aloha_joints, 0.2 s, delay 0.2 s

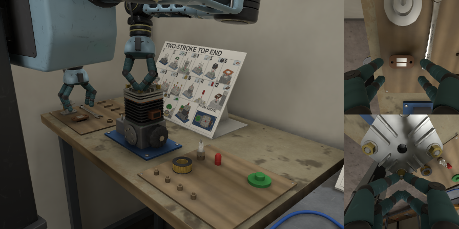R joints 80 10 -91 99 -85 99 -35, 318 10 195, -26 -18 -95, 58 -81 -1, 5, tips 18 -11 129, 19 11 130, -19 4 130, -19 -5 129. L joints 90 80 -124 115 -106 59 28, 359 360 63, 0 0 -100, 98 -21 0, 64, tips 18 40 131, 19 -40 131, -19 -40 131, -19 40 131. Torso joints 843. Base. Camera -278 -561 412, 74 57 -34, 61 -79 0
[1.565, 1.391, -2.172, 2.004, -1.856, 1.024, 0.484, 0.57, 0.018, 0.040, 0.131, 0.019, -0.040, 0.131, -0.019, -0.040, 0.131, -0.019, 0.040, 0.131, 1.395, 0.175, -1.588, 1.731, -1.489, 1.731, -0.618, 0.05, 0.018, -0.011, 0.129, 0.019, 0.011, 0.130, -0.019, 0.004, 0.130, -0.019, -0.005, 0.129, 0.843, 0.000, 0.000, 0.000]

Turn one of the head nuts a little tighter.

[1.564, 1.390, -2.171, 1.999, -1.853, 1.022, 0.480, 0.57, 0.018, 0.040, 0.131, 0.019, -0.040, 0.131, -0.019, -0.040, 0.131, -0.019, 0.040, 0.131, 1.392, 0.176, -1.583, 1.720, -1.479, 1.727, -0.572, 0.00, 0.018, 0.019, 0.109, 0.019, -0.034, 0.091, -0.019, -0.038, 0.086, -0.019, 0.038, 0.086, 0.842, 0.000, 0.000, 0.000]
